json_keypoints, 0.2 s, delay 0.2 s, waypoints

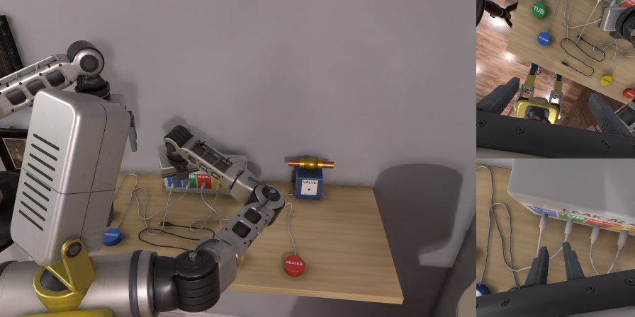R 533 -169 973, 34 8 -94, 23 -97 0, 23. L 340 -33 1232, 0 0 -100, 0 -100 0, 110. Base. Camera -438 -265 1698, 83 -7 -56, -10 -99 -2
{"right": {"points": [492.6, -178.3, 1085.2, 528.4, -148.0, 972.7, 538.2, -190.1, 972.8]}, "left": {"points": [339.9, -32.9, 1351.8, 339.7, -97.9, 1231.8, 339.8, 32.1, 1231.8]}, "base": [0.0, 0.0, 0.000]}

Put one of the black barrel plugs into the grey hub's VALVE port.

{"right": {"points": [453.7, -169.1, 1086.4, 468.0, -124.9, 973.7, 498.6, -155.5, 973.8]}, "left": {"points": [339.9, -32.7, 1351.7, 339.8, -97.8, 1231.7, 339.9, 32.2, 1231.7]}, "base": [-0.5, 0.0, 0.000]}
